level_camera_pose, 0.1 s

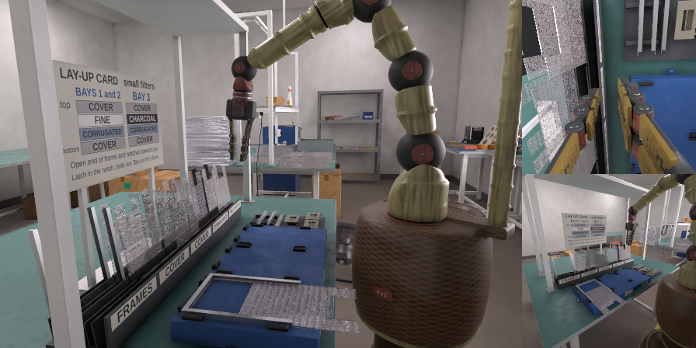R -79 133 1147, -10 99 2, 97 10 -21, 24. Base. Camera 1152, 0 17 98, 100 2 0
R480533537490599502597510479024 B500500500

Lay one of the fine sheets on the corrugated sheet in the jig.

R473535551501600500598499478024
